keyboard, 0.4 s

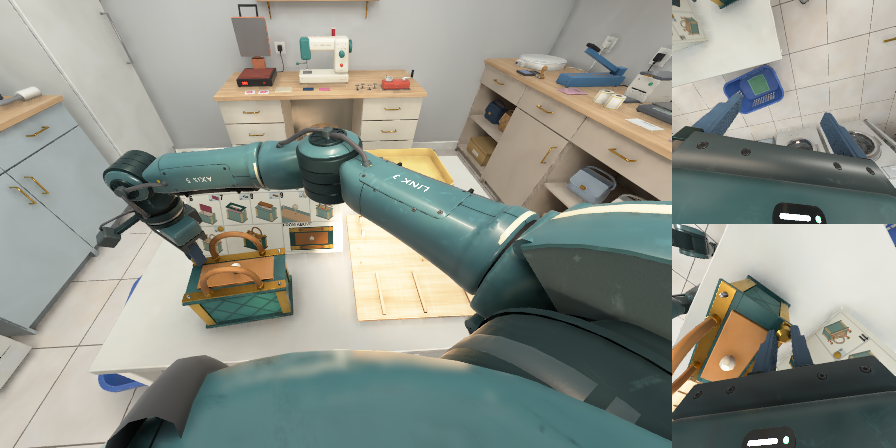R -303 424 313, 1 100 1, -84 0 54, 19. L -547 149 125, 0 100 0, -39 0 -92, 110. Base. Head -29 46. Camera 575, 0 72 70, 100 0 0

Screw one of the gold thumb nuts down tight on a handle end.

R> a1 f1 e51 x19
